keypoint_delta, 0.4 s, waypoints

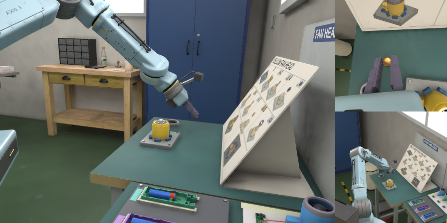R 96 223 801, 70 71 -1, -3 1 -100, 17. Base. Camera 298, 1 27 96, 100 -3 0

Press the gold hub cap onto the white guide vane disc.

R442451448496501508502501525 B500500500
